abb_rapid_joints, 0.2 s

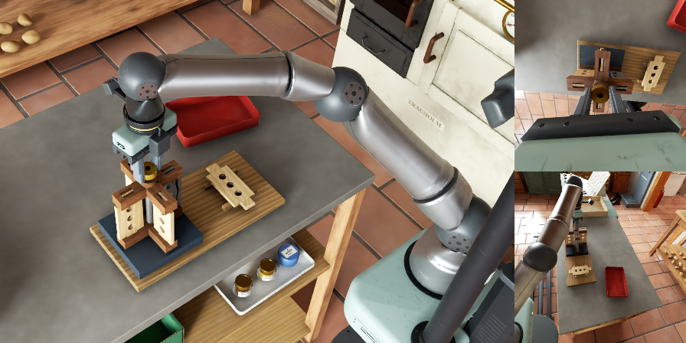R joints -26 49 64 49 -43 100 -122, 436 484 221, -1 0 -100, 21 -98 0, 32. Torso joints 371. Base. Camera -283 911 1183, 47 -46 -75, -62 -78 9
MoveAbsJ [-26.5,49.5,63.8,49.1,-43.5,100.1,-122.0], vmax, fine, tool0;
g_MoveTo 31.5;
Set_torso [371.2];
Set_base [0.0,0.0,0.0];

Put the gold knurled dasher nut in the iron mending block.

MoveAbsJ [-26.6,49.3,63.8,48.7,-43.5,100.3,-122.1], vmax, fine, tool0;
g_MoveTo 20.5;
